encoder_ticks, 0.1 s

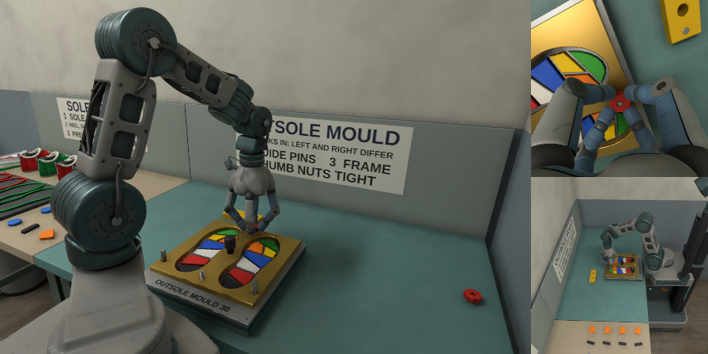R joints -52 69 14 115 0 52 51, 490 30 64, -1 0 -100, 37 -93 0, 24, tips 0 -21 156, 22 0 156, 0 22 156, -21 0 156. Torso joints 517. Base. Camera -138 -315 450, 84 42 -34, 44 -90 0
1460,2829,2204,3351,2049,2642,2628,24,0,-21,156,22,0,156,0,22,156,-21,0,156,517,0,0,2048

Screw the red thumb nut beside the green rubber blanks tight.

1449,2847,2205,3345,2044,2642,2972,10,0,-10,150,4,0,147,0,2,146,-3,0,146,517,0,0,2048
